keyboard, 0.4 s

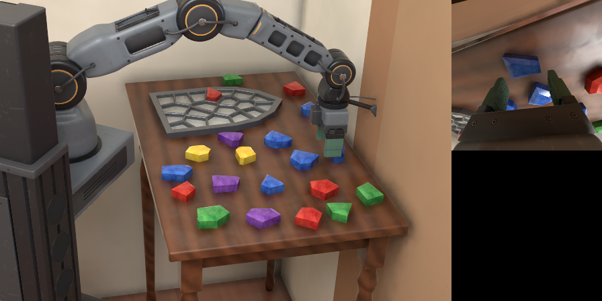R 263 859 1518, 1 100 0, 10 0 -99, 71. Base. Camera 1680, 1 50 86, 100 -3 0

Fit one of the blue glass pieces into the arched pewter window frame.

> a1 f15 w1 x22
